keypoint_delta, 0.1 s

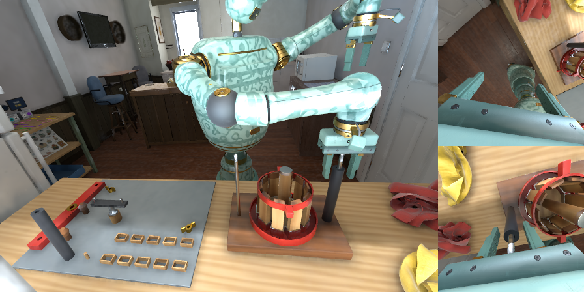R 288 334 426, 0 100 0, -99 -1 14, 50. L 484 116 760, 0 100 0, -81 0 -59, 110. Base. Camera 543, -4 47 88, 100 9 0

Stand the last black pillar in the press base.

R499483500 L500500500 B500500500
